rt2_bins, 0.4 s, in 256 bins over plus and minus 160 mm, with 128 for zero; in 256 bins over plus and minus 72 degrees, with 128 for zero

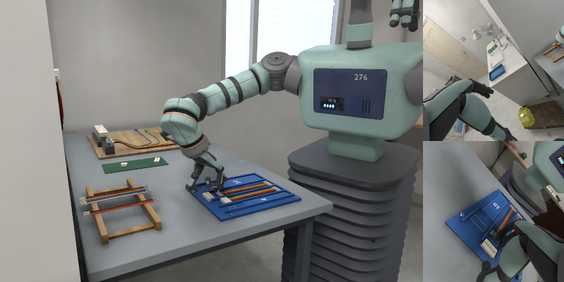R 492 -176 23, 16 -6 -98, -93 33 -17, 28, tips 13 11 91, 13 67 92, 6 36 62. L 426 178 387, 0 0 -100, -100 0 0, 81, tips 13 10 103, 18 -89 104, 3 -90 105. Base. Camera 980 292 330, -71 -65 -25, -68 74 0

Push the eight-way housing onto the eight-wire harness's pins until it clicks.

0 139 125 124 128 128 128 166 128 128 128 128 128 128 128 128 128 128 128 128 128 128 128 0 128 128 128 128 128 128 128 128 128 128 128 128
